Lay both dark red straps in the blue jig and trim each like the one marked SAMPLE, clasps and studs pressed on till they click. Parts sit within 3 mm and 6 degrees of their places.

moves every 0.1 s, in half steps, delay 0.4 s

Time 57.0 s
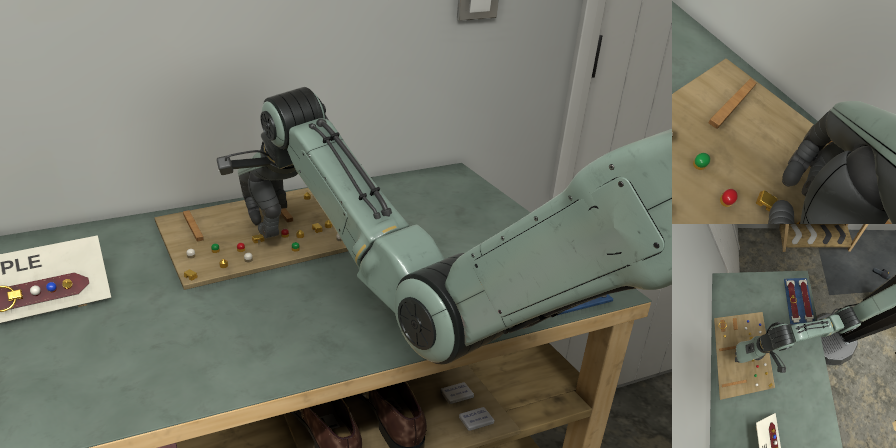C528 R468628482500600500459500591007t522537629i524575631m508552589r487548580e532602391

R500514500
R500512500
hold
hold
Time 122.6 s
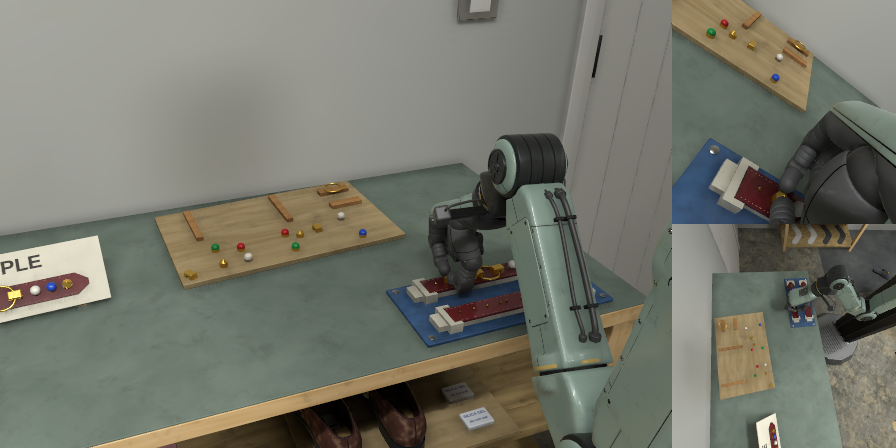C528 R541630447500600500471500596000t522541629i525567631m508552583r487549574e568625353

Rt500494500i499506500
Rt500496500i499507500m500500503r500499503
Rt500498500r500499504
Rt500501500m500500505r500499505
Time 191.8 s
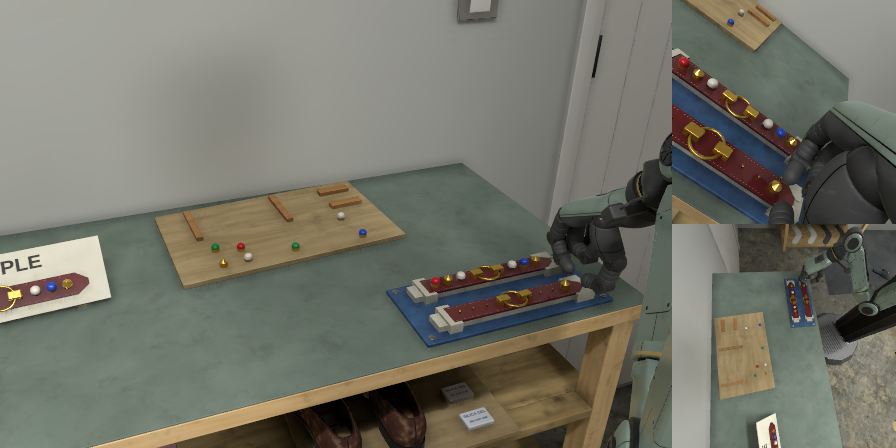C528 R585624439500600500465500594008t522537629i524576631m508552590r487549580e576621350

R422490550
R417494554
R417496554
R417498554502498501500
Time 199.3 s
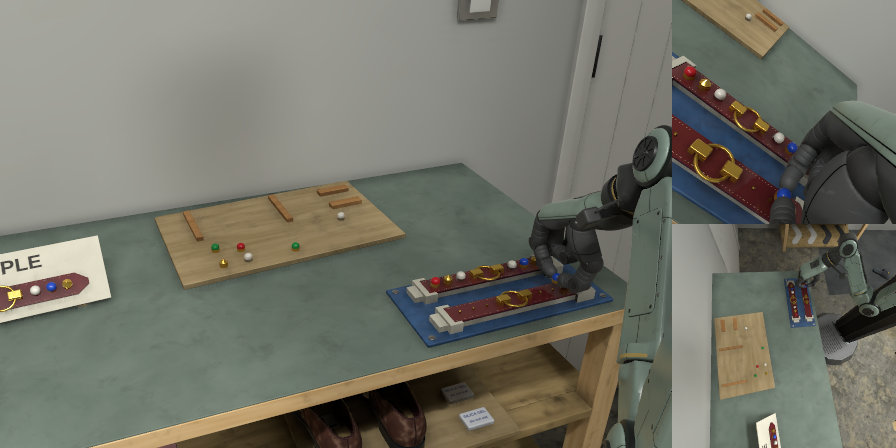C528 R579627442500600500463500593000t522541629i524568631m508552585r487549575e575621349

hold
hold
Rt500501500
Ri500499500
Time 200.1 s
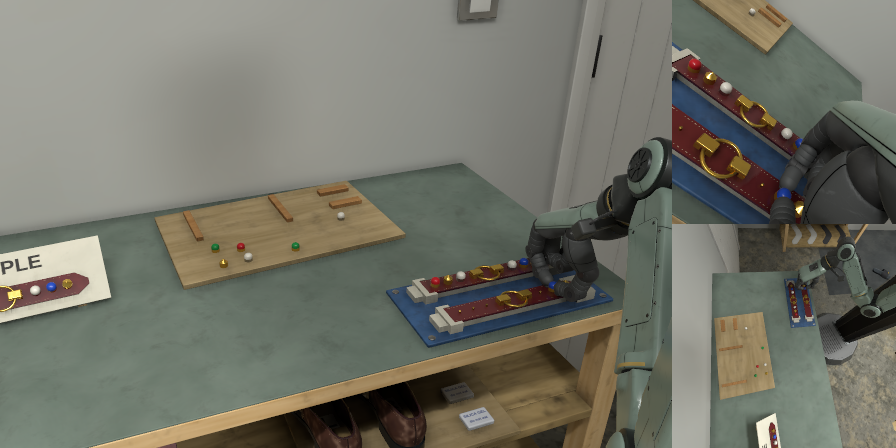C528 R578631442500600500463500593001t522541629i524568631m508552585r487549575e574621347

Rt500497500i499503500
Rt500495500i499506500m500500501r500500501
Rt500497500m500500503r500500503
Rt500499500r500500504
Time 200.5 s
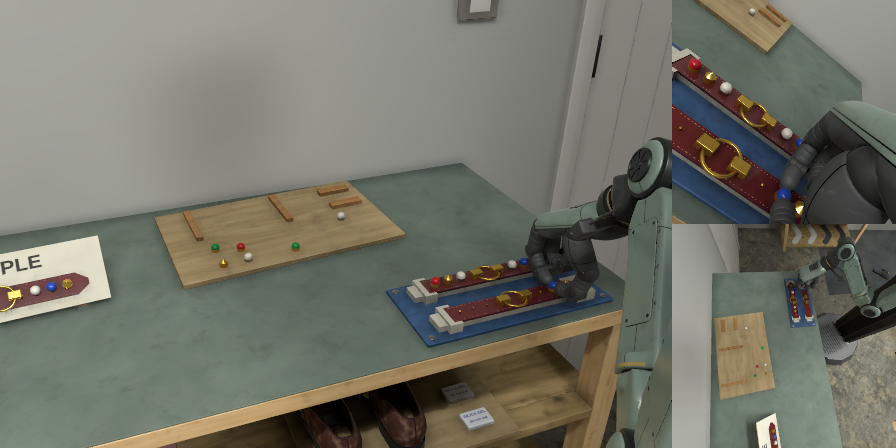C528 R578631442500600500463500593002t522540629i524569631m508552585r487549575e574621347

Rt500501500m500500503
R498492499m500500502
R499484497i500500499r500500501
R503480490
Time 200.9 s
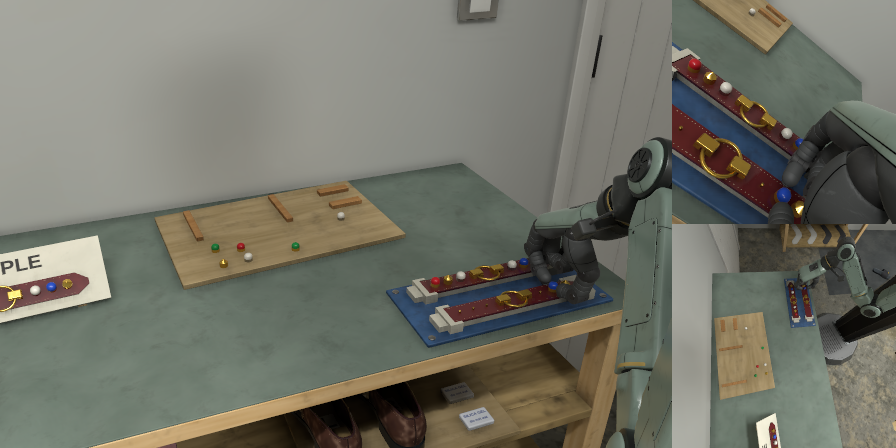C528 R578631442500600500463500593009t522536629i524575631m508552586r487549576e574621347

R508484482
R510492478
R508498482m500500501
R504506489
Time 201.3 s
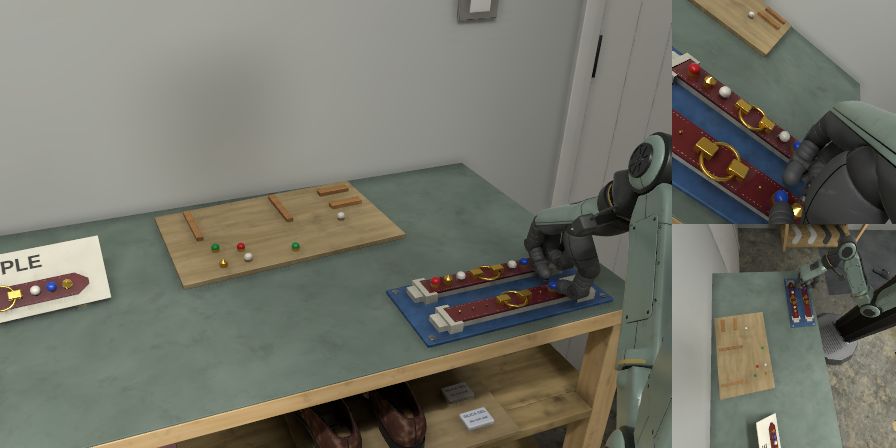C528 R578628442500600500463500593008t522537629i524576631m508552589r487549579e574621348

R500510496
R500514500
R500516500
R500522500
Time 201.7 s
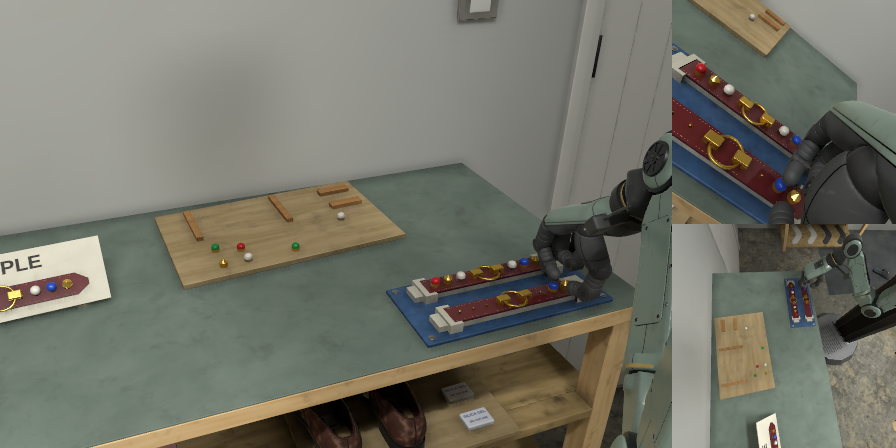C528 R580627438500600500463500593008t522537629i524576630m508552589r487549580e574621346

R500524500i499501503
R501522498i499502504
Ri499503506
R500508496
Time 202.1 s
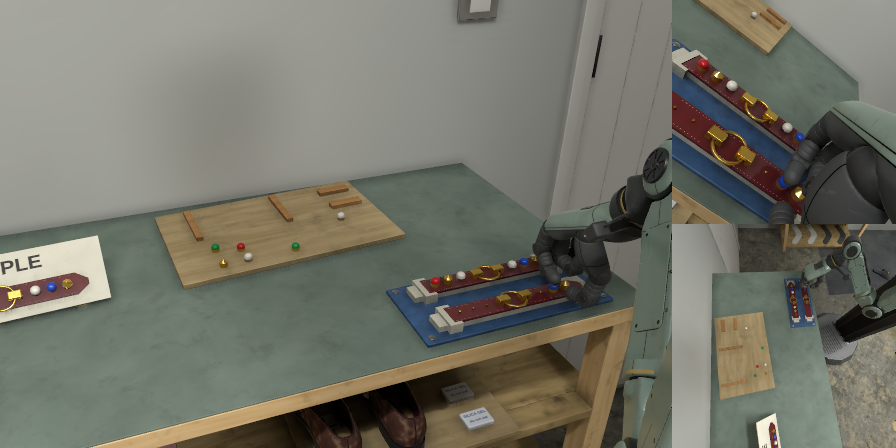C528 R580629438500600501463499593007t522537629i524574628m508552590r487549580e574621344

R500494496i498505507
R501484498
R500476500
R500480500i500500499
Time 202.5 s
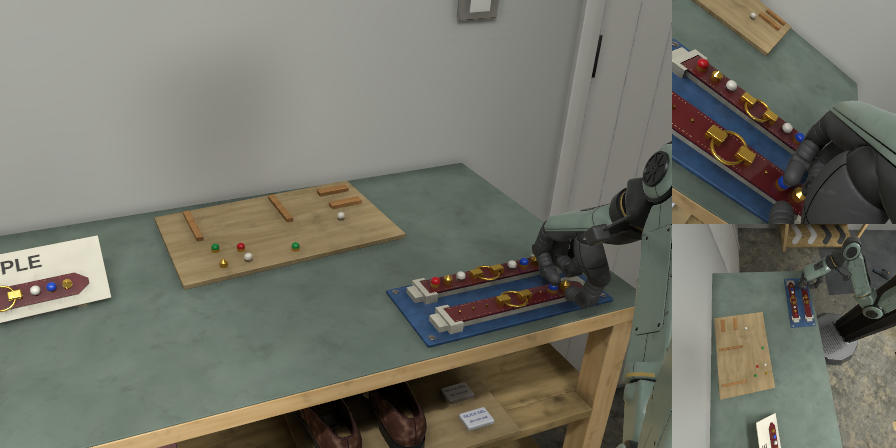C528 R580629438499600502463498593007t522537629i524574628m508552590r487549580e573621344

Ri500498497
Ri501498497
hold
R496498503
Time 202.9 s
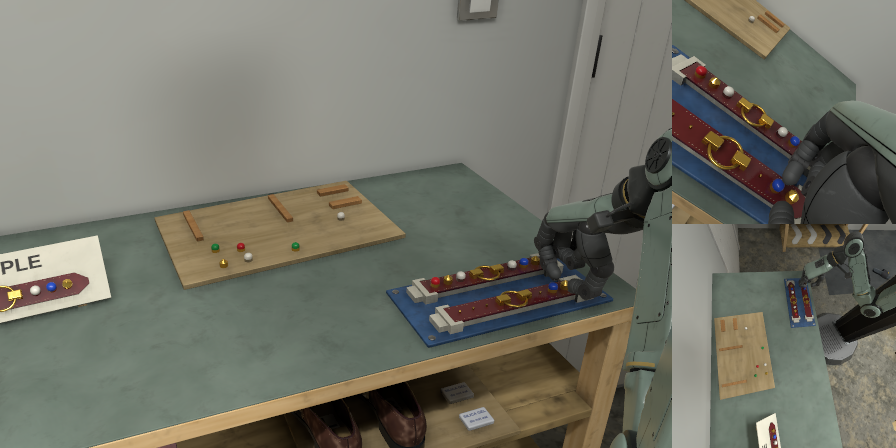C528 R580625437500600500463500593009t522537629i523578634m508552590r487549580e574621346

R487490511500498500500
R474482522500494500500
R460484535500494500500
R446486548500494500500
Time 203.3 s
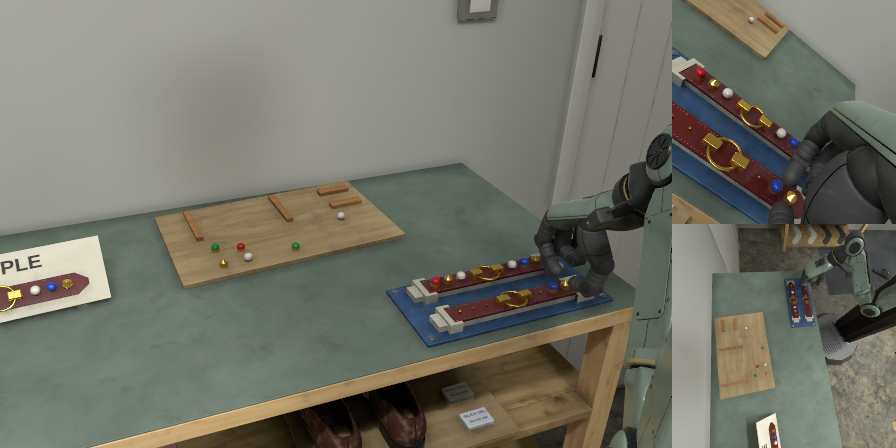C528 R580625437500600500463500593008t522537629i524576631m508552590r487549580e575621347

R434488557500494500500
R426492562500494500500
R423494565502494501500
R423494565502494501500
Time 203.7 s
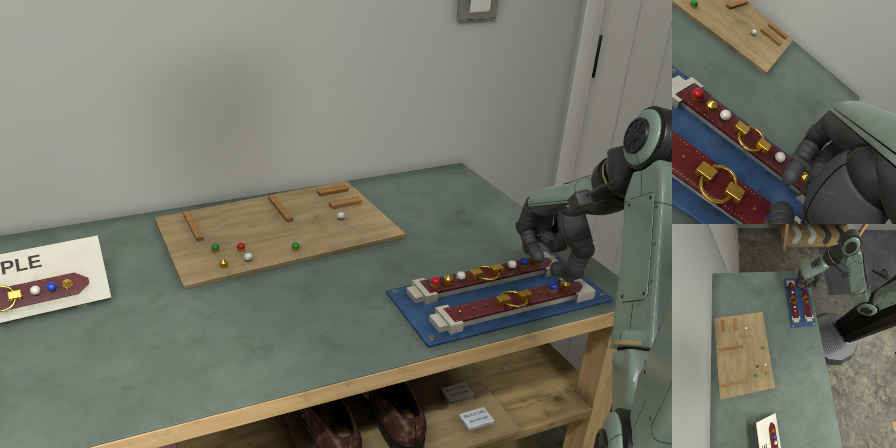C528 R575622442500600500460500592008t522537629i524576631m508552590r487549580e575620353

R423496565502492501500
R422498566503492502500
R422502566502494501500
R422502566502494501500
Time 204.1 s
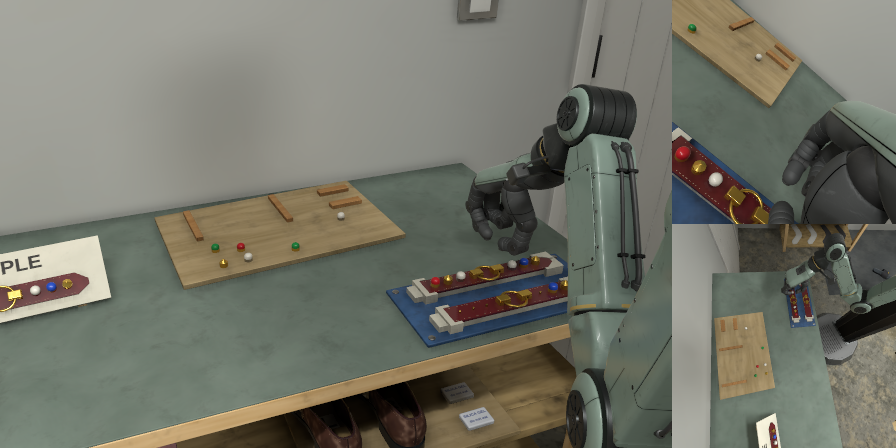C528 R557620457501600499456501590008t522537629i524576631m508552590r487549580e573617365

R422502566503494502500
R423504565503494502500
R423508565502494501500
R424510566502494501500
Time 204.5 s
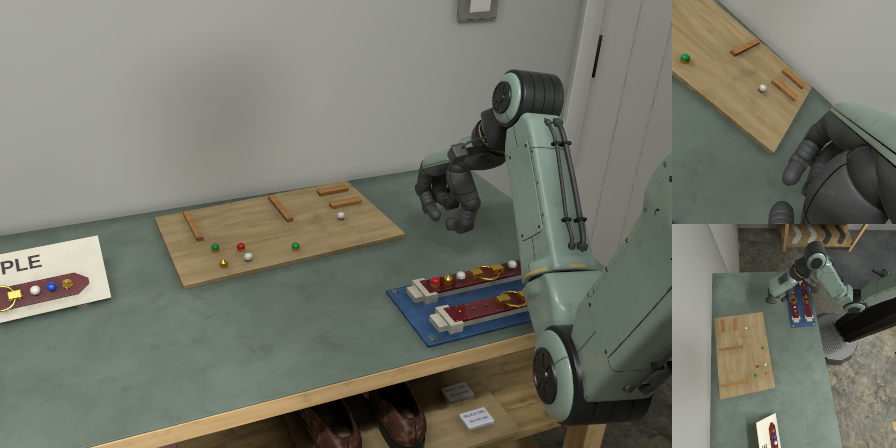C528 R539620472501600499451501587008t522537629i524576631m508552590r487549580e567613378

R426512566503494502500
R429514561503494502500
R439518553503494502500
R451520543503494502500
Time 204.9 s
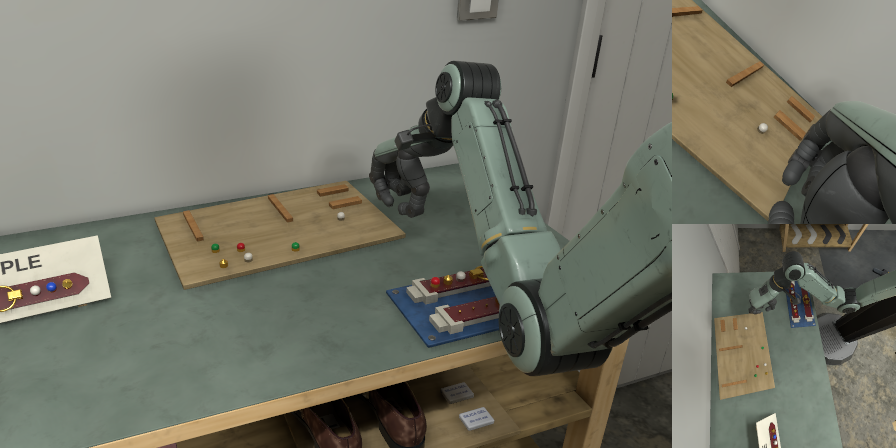C528 R522621486501600499446502584008t522537629i524576631m508552590r487549580e560606389

R467524530502496501500
R480522519502496501500
R492514507
R499504502
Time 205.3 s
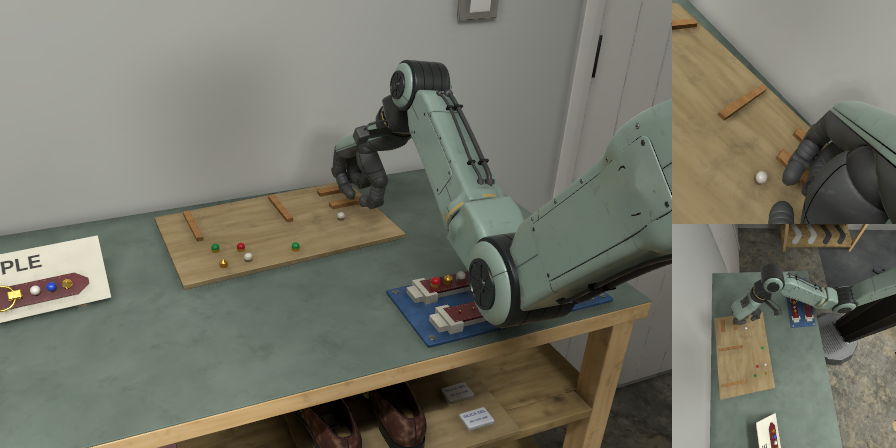C528 R507624499501600499442501582008t522537629i524576631m508552590r487549580e552598399

hold
hold
hold
R493508496
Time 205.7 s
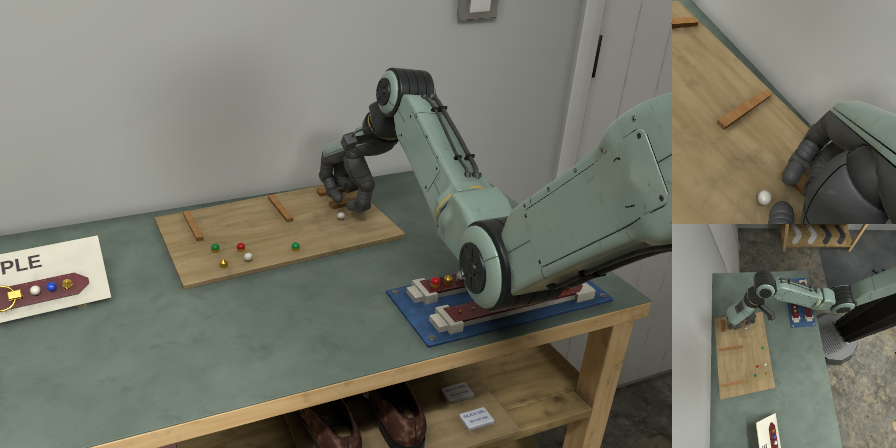C528 R503628502501600499440501580008t522537629i524576631m508552590r487549580e550594403

R489516491
R490522492
R495520497
R498518499
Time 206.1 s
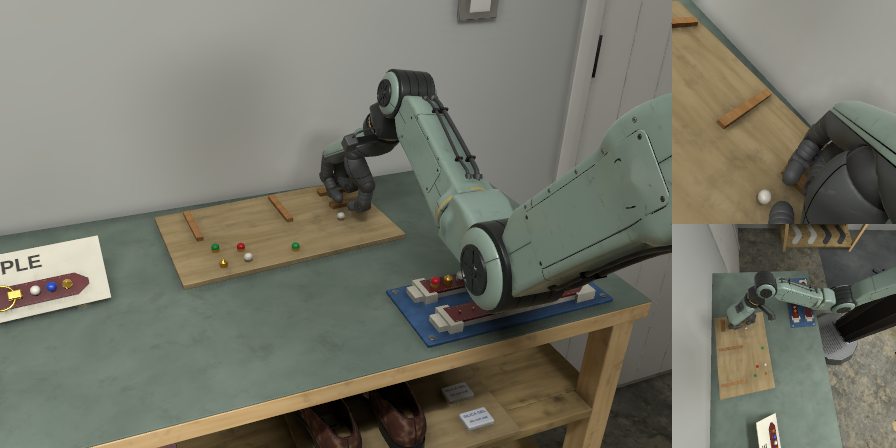C528 R503628502500600500440500580008t522537629i524576631m508552590r487549580e550595402

R500514500
hold
hold
Ri500498500
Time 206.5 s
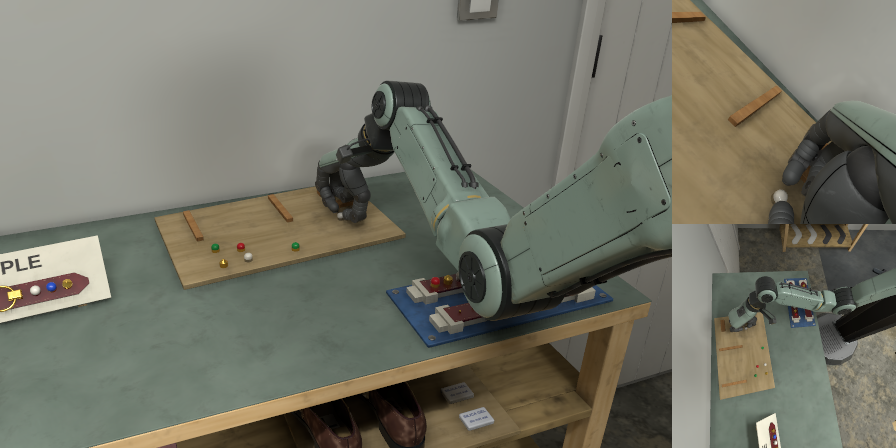C528 R501633501500600500440500580008t522537629i524576631m508552590r487549580e550596401

Rt500504500i500495500
hold
Ri500495500
Rt500502500i500495501
Rt500502500
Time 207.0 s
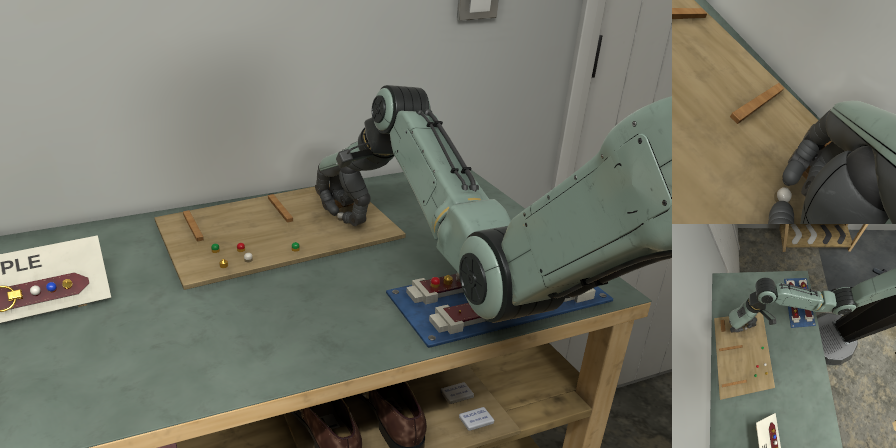C528 R501634501500600500440500580008t522537629i524575630m508552590r487549580e550596400

Rt500499500i500500501
Rt500500499i500499499m500500498r500500499
Rm500500497r500500497
Rt501503499i501497499m500500496r500500496
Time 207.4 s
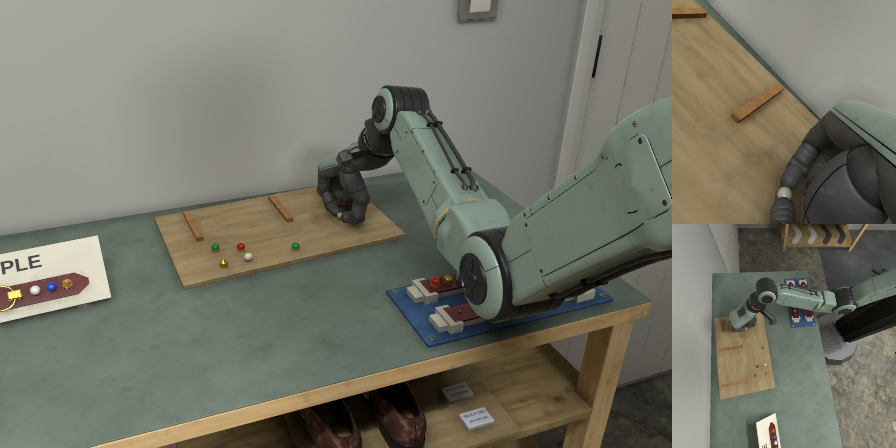C528 R501634501500600500440500580001t522540629i524569631m508552590r487549580e550596400

Rm500500496
Ri500498500r500501498
R498498499t500502499m500500498r500501498
hold
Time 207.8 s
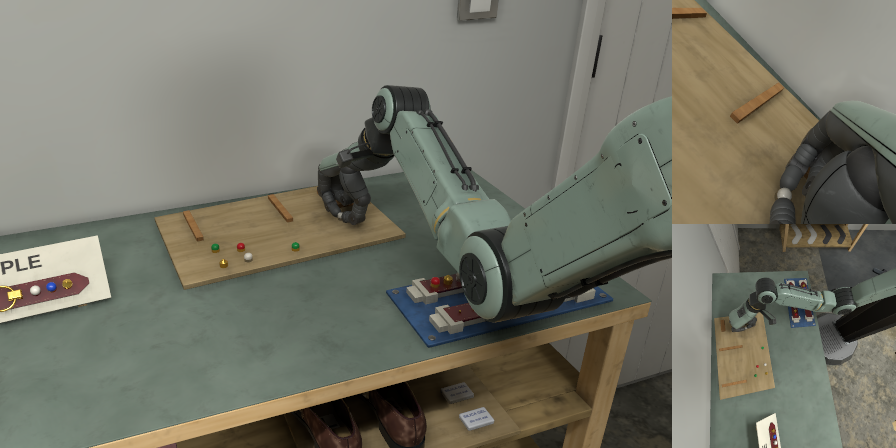C528 R501634501500600500440500580001t522540629i524569630m508552588r487549578e550596400

R500496500
hold
hold
hold
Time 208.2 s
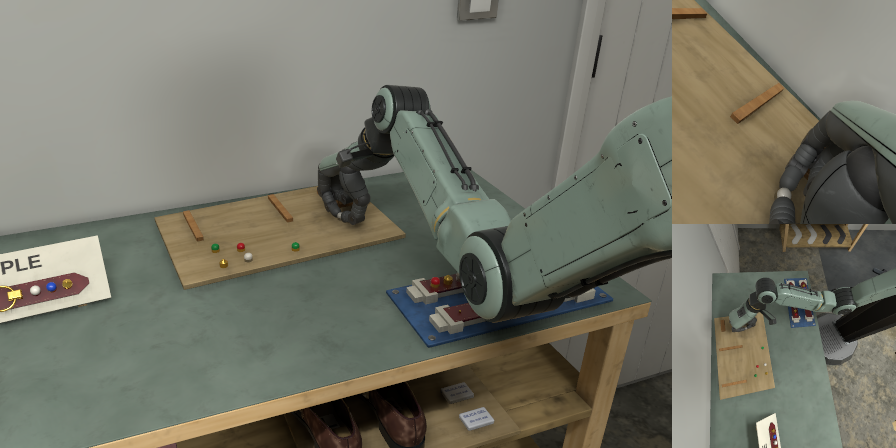C528 R501634501500600500440500580000t522541629i524568631m508552584r487550575e550596400

R501484498500502500500
R507470495
R524468481500504500500t500501500
R542472466500506500500r500500501
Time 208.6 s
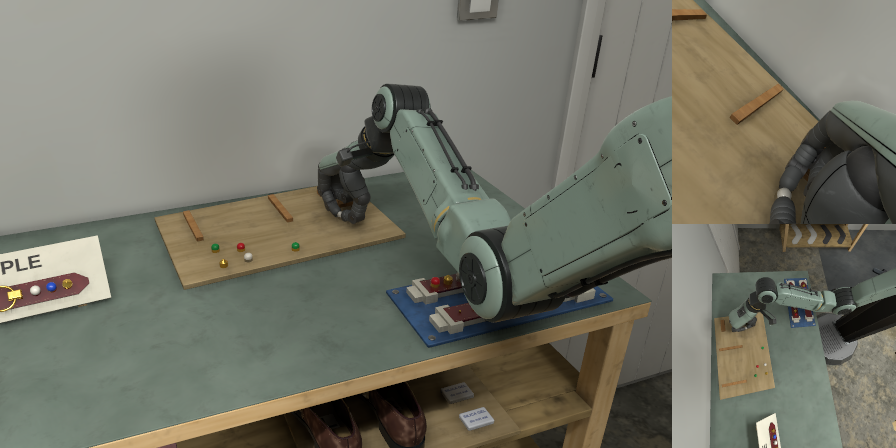C528 R501633501500600500440500580000t522541628i524568631m508552584r487550574e550596400

R557476452500506500500
R569480442500508500500
R576486437498508499500m500500501
R579490436498506499500
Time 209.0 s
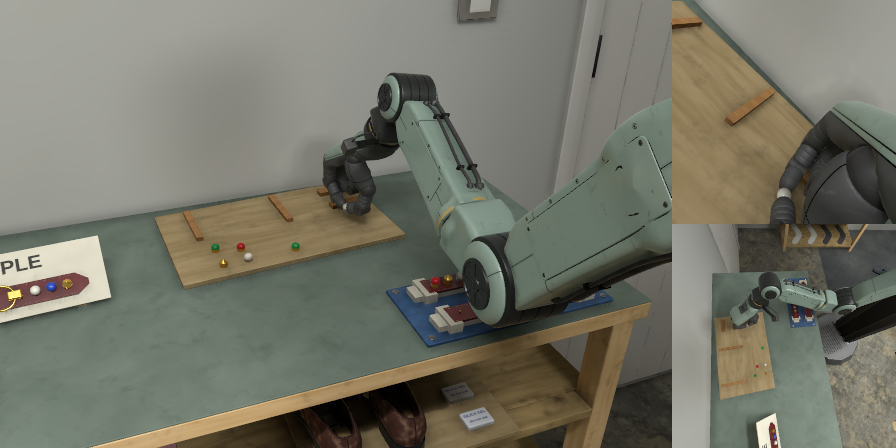C528 R505628498500600500443500582000t522541629i524568631m508552584r487550574e551597399

R580492435497506501500
R578494434496506500500
R578498434497508498500
R578500434498508499500
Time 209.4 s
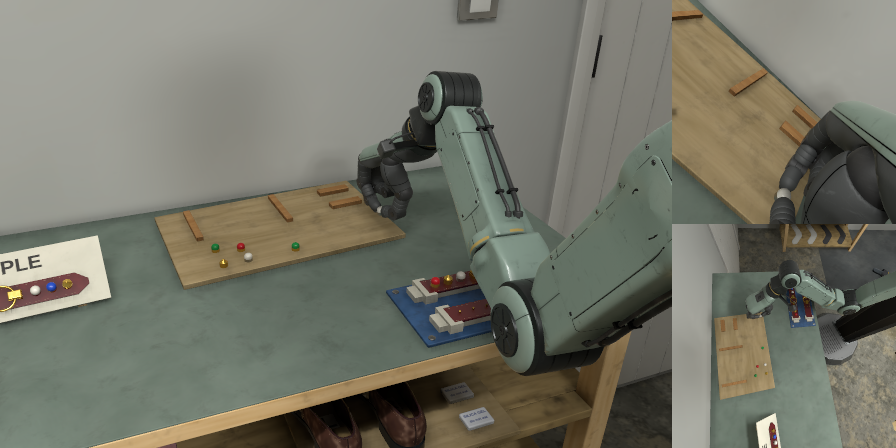C528 R520623485500600501447499585001t522540629i524568631m508552584r487550575e557606389

R580500435498506499500
R580500435497506498500
R580504435497506498500
R580506435498506499500
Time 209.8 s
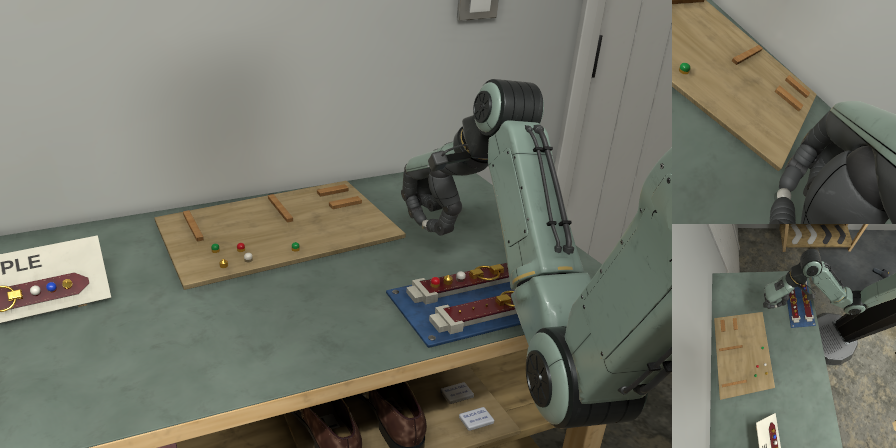C528 R537622471499600501452499588001t522540629i524568631m508552585r487550575e565613377

R577508435498508499500
R573510440497508498500
R562512450498506499500
R550514459498506499500
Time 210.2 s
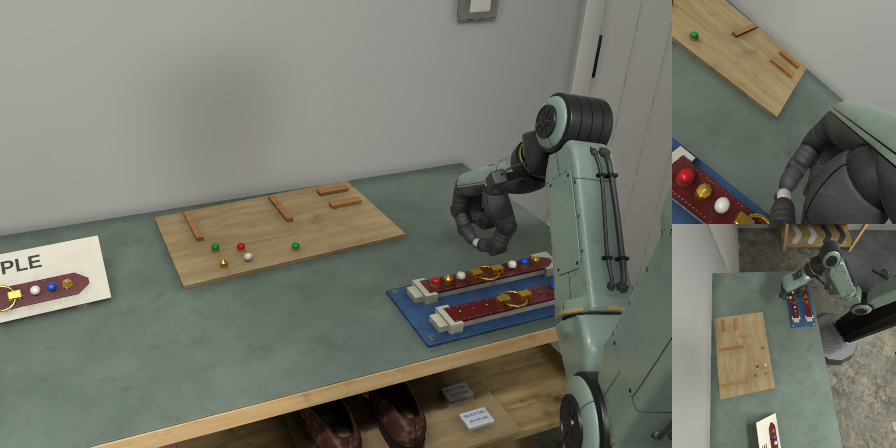C528 R555622456499600501456499590001t522540629i524568631m508552585r487550575e571618365

R534518471
R524518481498504499500
R512512491
hold
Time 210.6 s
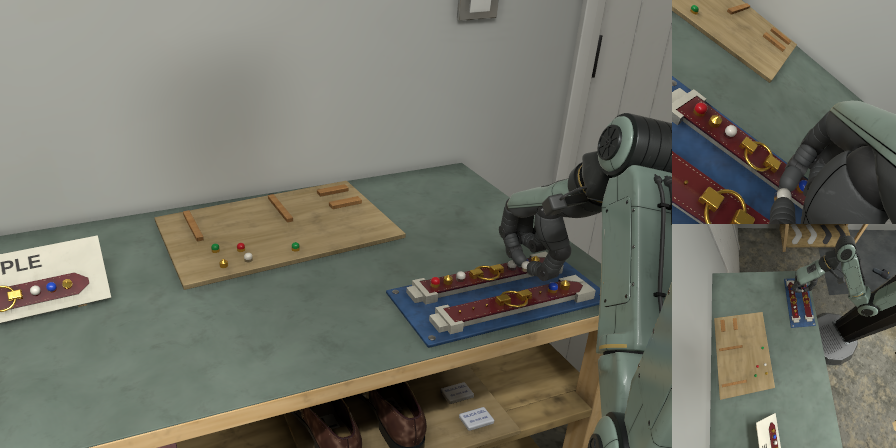C528 R570624444499600501461499592001t522540629i524568631m508552585r487550575e574620352

R500500500499500497500
hold
hold
R497508501
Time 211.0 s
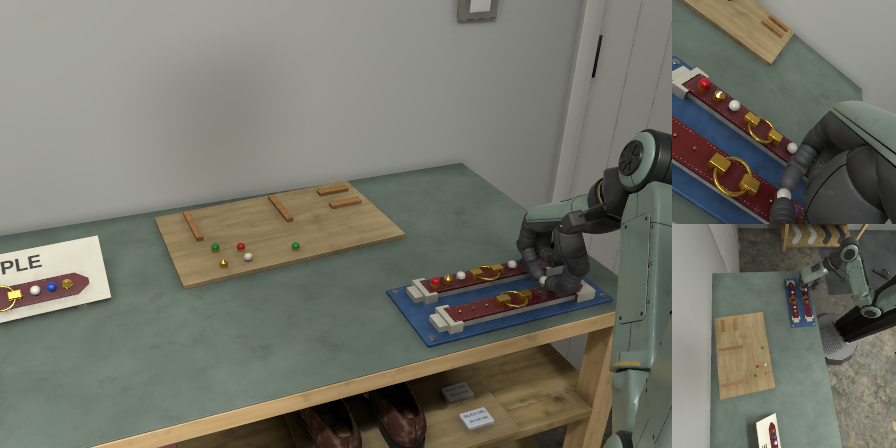C528 R574627440499600500463499593001t522540629i524568631m508552585r487550575e573621347

R494516499
R495516497
R498512499
R500506500
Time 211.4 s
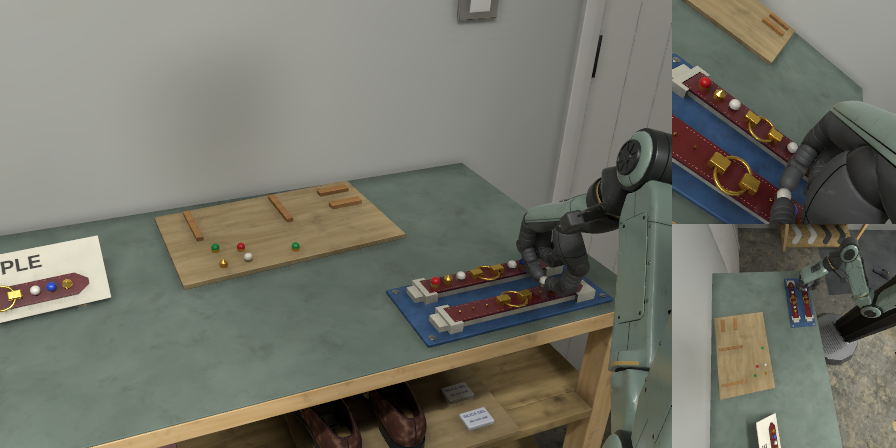C528 R574627440500600500463500593001t522540629i524568631m508552585r487550575e573621347

hold
hold
Rt500501500i500499500
R500500500t500500499i500499500
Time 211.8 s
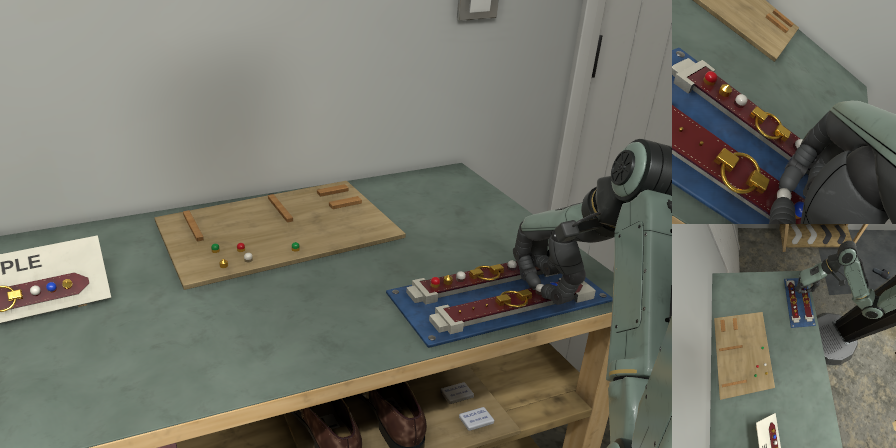C528 R573631440500600500463500593001t522540629i524568631m508552585r487550575e573621345

Rt500499500i500501500
Rt500499500
Rt500499500i500502499
Rt500498500i500502500
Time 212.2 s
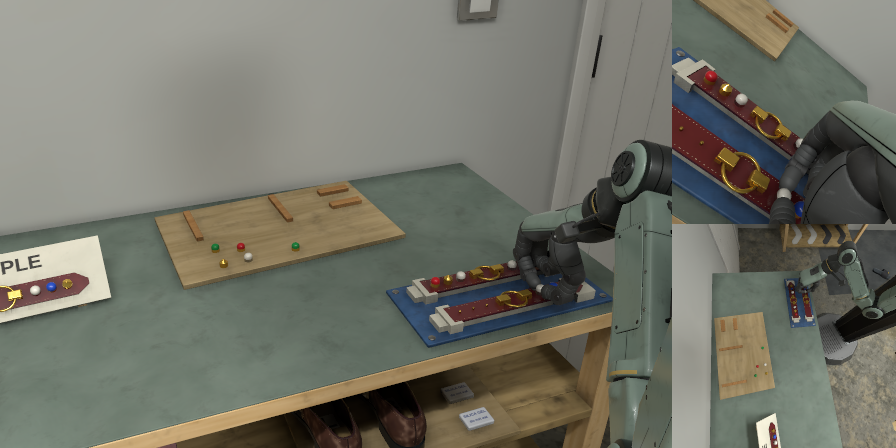C528 R573631440500600500463500593001t522540629i524568631m508552585r487550575e573621344

Rt500495500i499505500
Rt500496500i499506500m500500502r500499502
Rt500499500m500500503r500499503
Rr500499504
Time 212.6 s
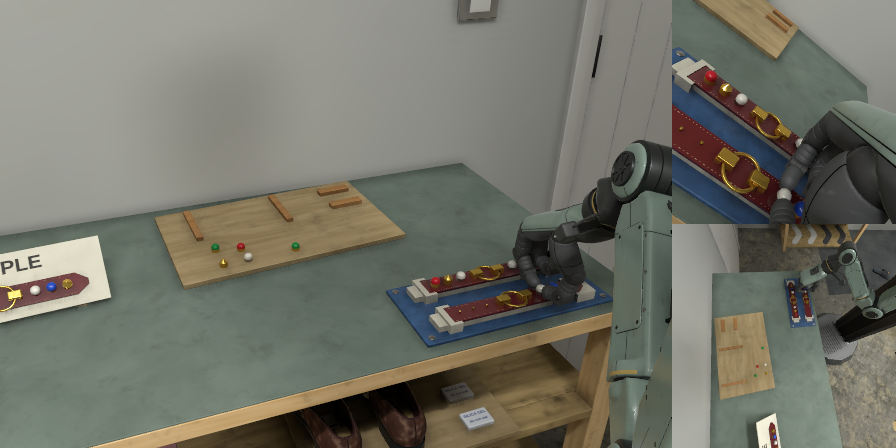C528 R573631440500600500463500593003t522539629i524569631m508552585r487550575e573621344

R500496500m500500503
R501486498
R503482495r500500501
R506484485
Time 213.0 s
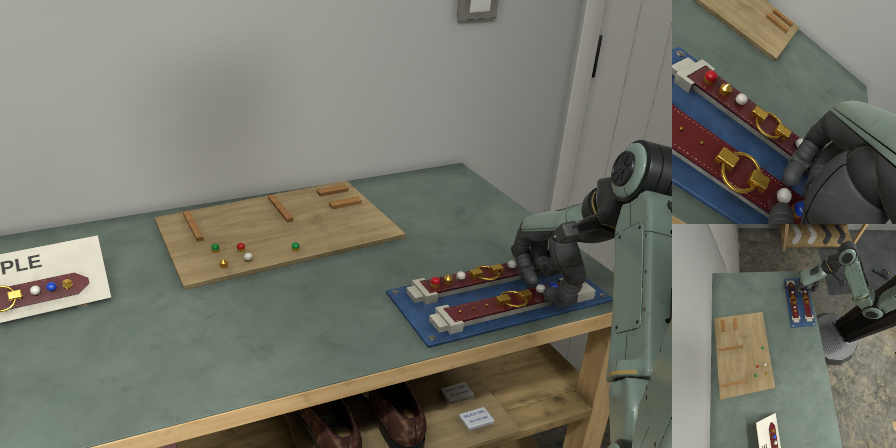C528 R573631440500600500463500593009t522536629i524575631m508552587r487549577e573621344

R507490479
R507494479
R506500485
R504506493
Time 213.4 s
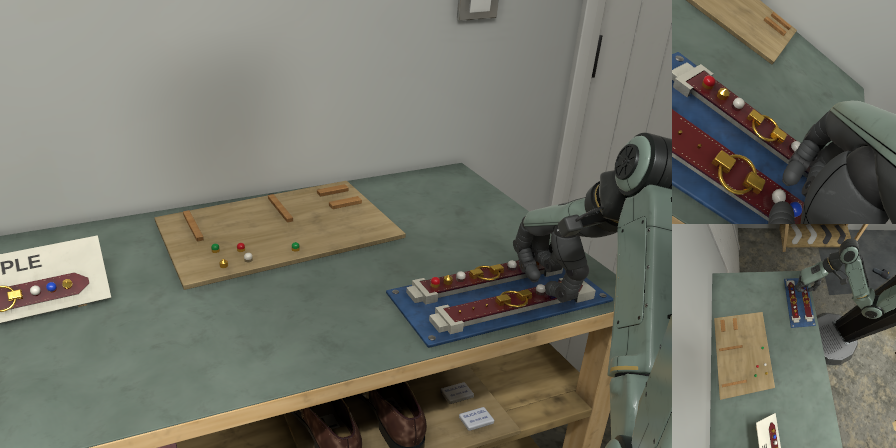C528 R574628439500600500463500593008t522536629i523576631m508552589r487548579e573621345

R501512498
R500516500
R500520500
R500524500
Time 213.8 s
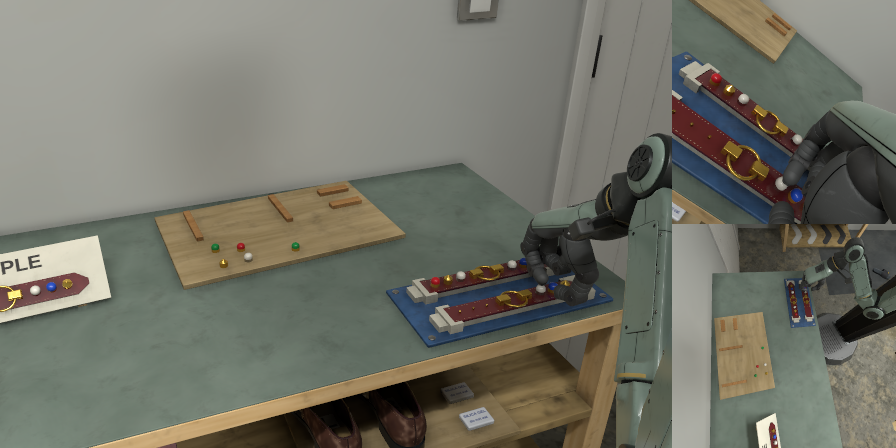C528 R575627436500600500463500593008t522536629i523576631m508552589r487548580e573621343

R501524498
Ri499502504
R500514496i499503506
R500500496
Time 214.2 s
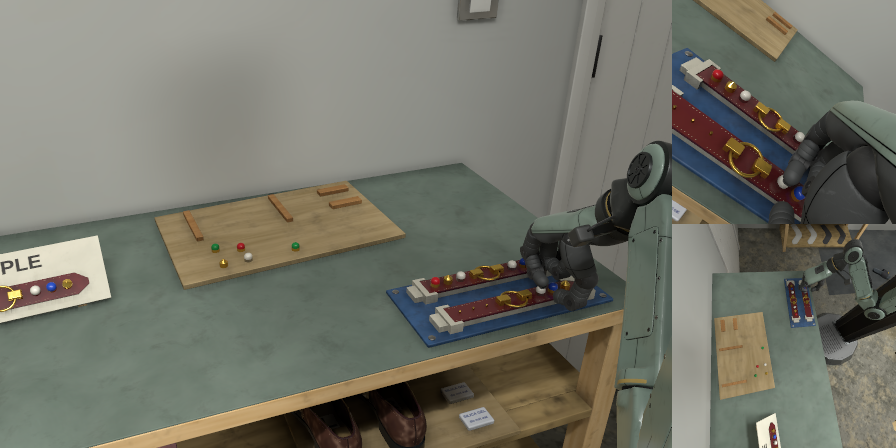C528 R575629436500600501463499593008t522536629i524574628m508552589r487548580e572621341

R499488497i499503506
R500478500i499503504
R500476500
Ri500499498
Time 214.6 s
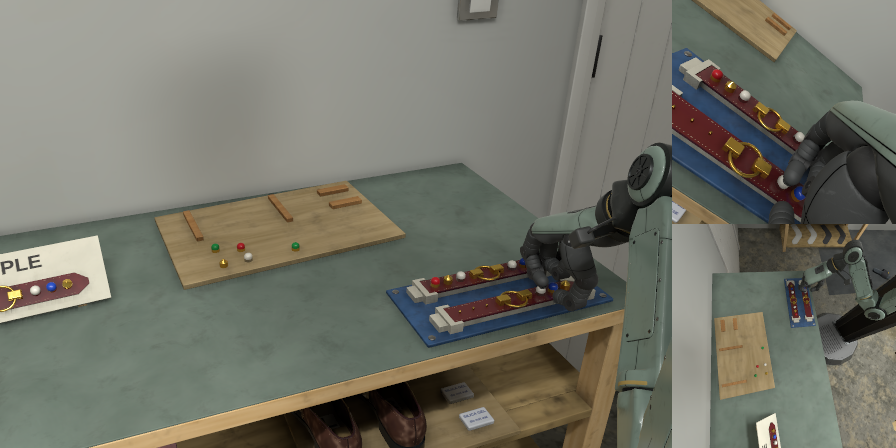C528 R575629436500600502463498593008t522537629i524575629m508552589r487548580e572621341

hold
Ri501498497
hold
R491494504500502500500
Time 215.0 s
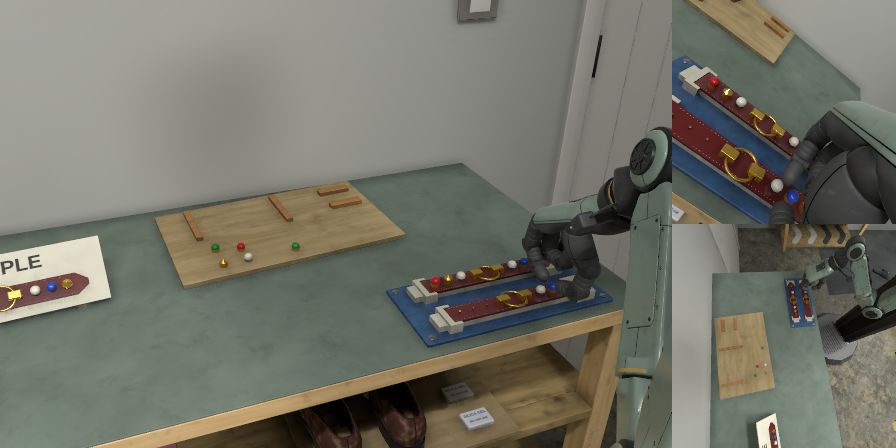C528 R575625435500600500463500593009t522537629i523578634m508552589r487548580e573621344

R476486507500506500500
R457482511500508500500
R438484516500508500500
R424488522500510500500
R413490525502510501500
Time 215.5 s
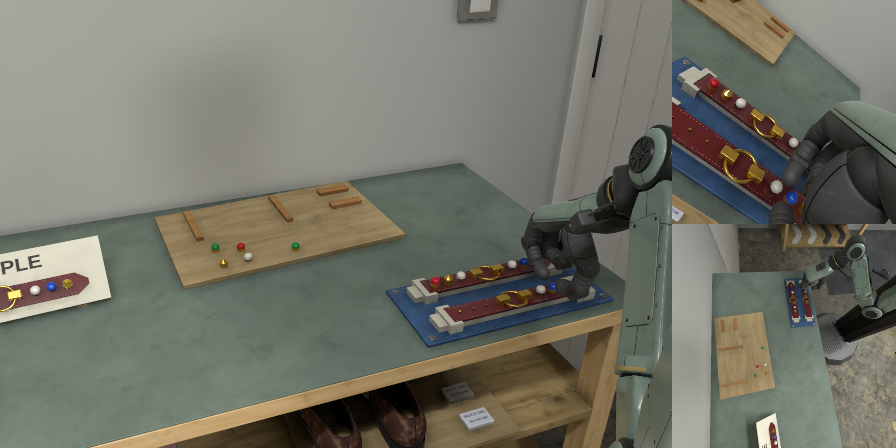C528 R574624436500600500464500593008t522536629i524575630m508552589r487548580e573621345

R406492525502510501500
R403494526501510503500
R400496527501510503500
R403498526500510500500
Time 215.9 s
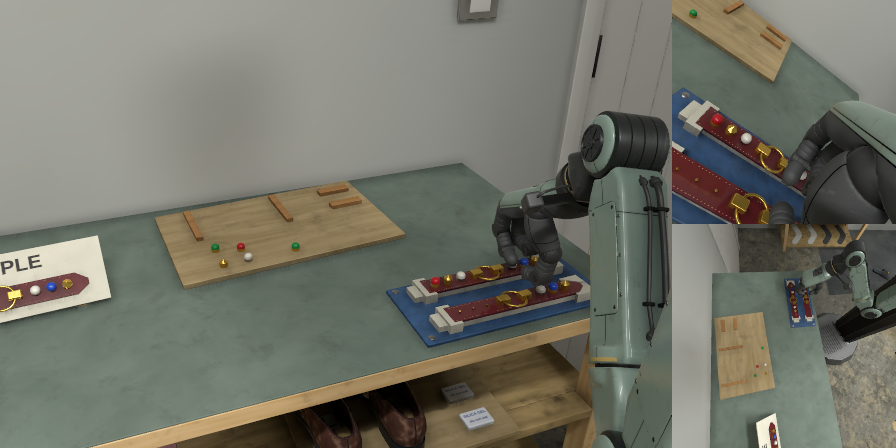C528 R562621439501600500471501596008t522536629i524575630m508552589r487548580e572621348

R403500526500508500500
R402500528502508501500
R403500526502510501500
R403502526501510503500
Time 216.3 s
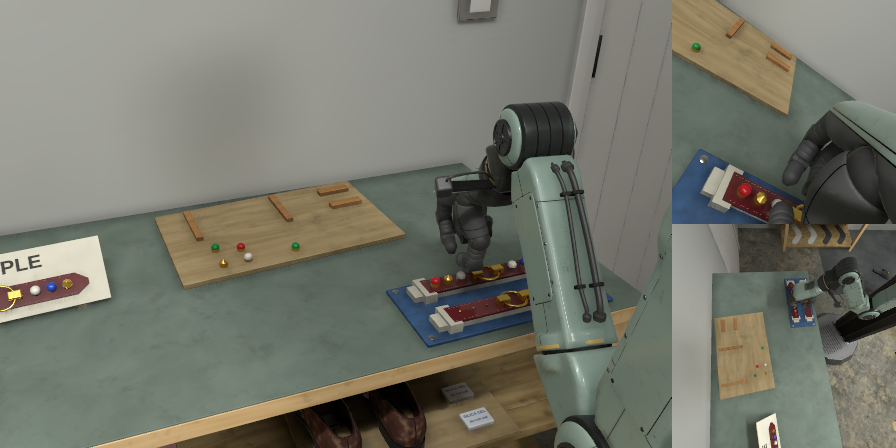C528 R540620445500600500478500598008t522536629i524575630m508552589r487548580e566620355

R403504526501508503500
R403504526502508501500
R403506526502510501500
R403508526502510501500
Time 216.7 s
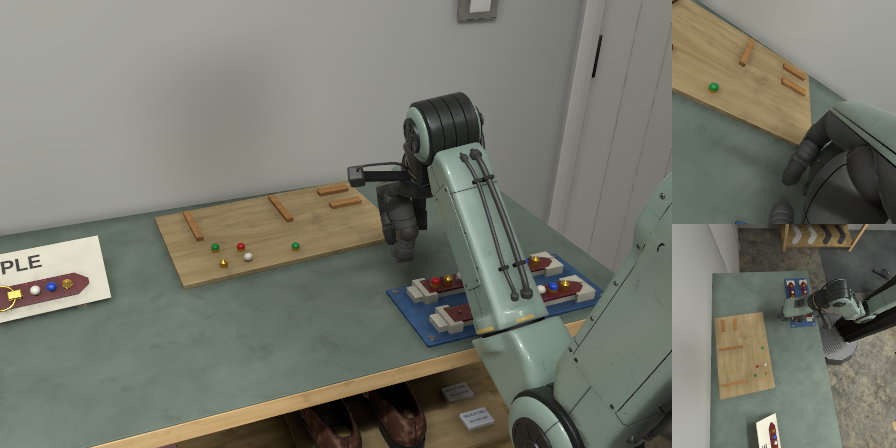C528 R519620451501600500486501599008t522536629i524575630m508552589r487548580e557617363

R405510527502510501500
R407512526502510501500
R417516525502508501500
R429518520501508503500
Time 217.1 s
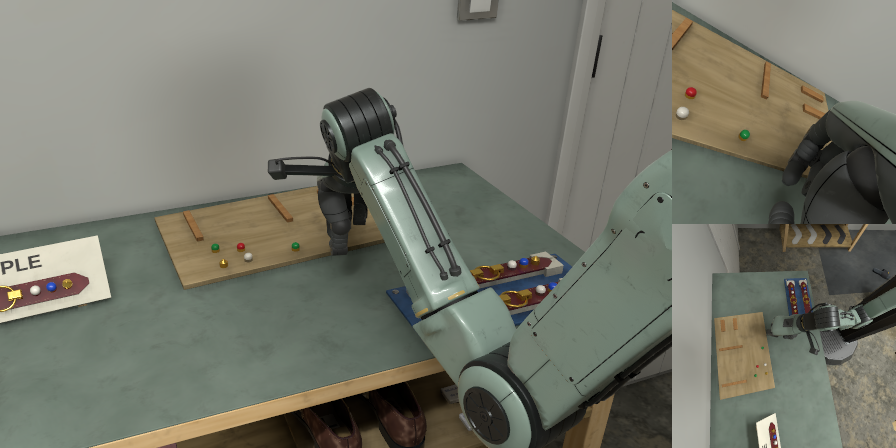C528 R497621457501600500493500600008t522536629i524575630m508552589r487548580e545612371

R448520515501508503500
R467522509502508501500
R483518506
hold
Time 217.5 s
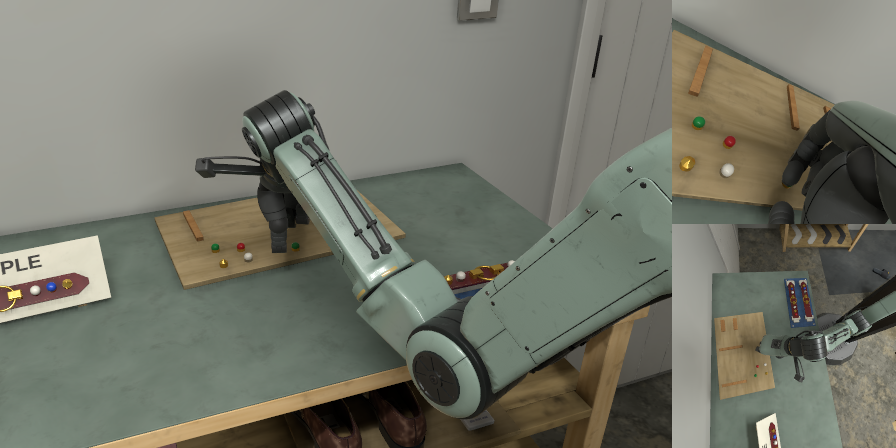C528 R476624462501600500501500600008t522536629i524575630m508552589r487548580e533605377

R500502500
hold
hold
hold
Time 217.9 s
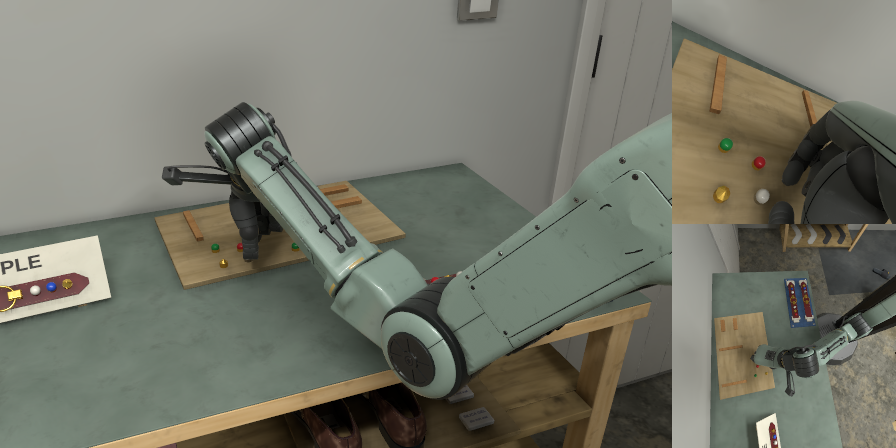C528 R468628465501600500506500600008t522536629i524575630m508552589r487548580e528602378

R492508502
R485518503
R488520500
R496520500
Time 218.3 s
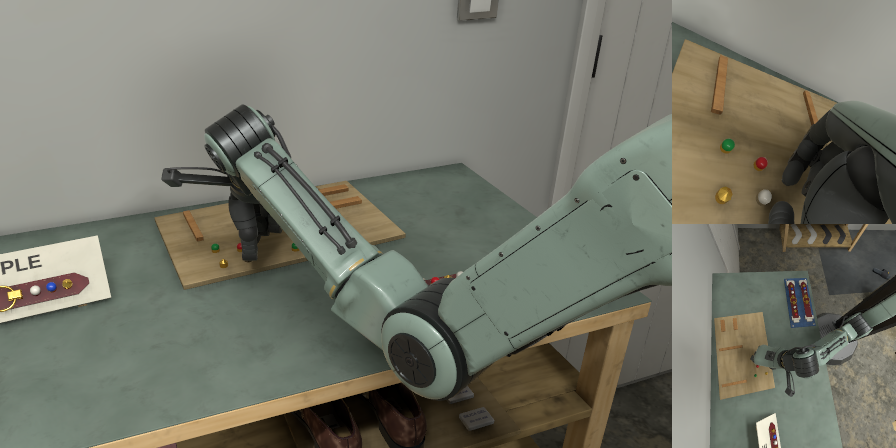C528 R468628465500600500506500600008t522536629i524575630m508552589r487548580e528602378

R500516500
R502512501
hold
R500502500
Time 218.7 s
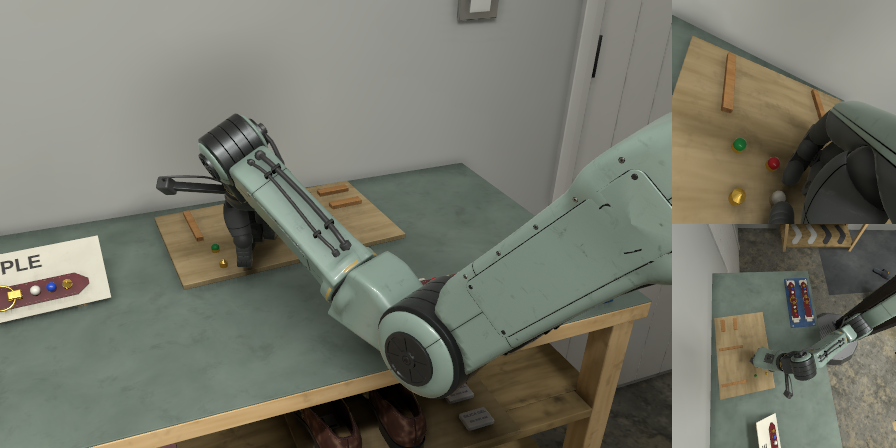C528 R465632465500600500506500600008t522536629i524575630m508552589r487548580e527602378

Rt501501500i500499500
Rt500504500i500496501
hold
Ri500495501
R500502500t500503500i500495500
Ri501495500
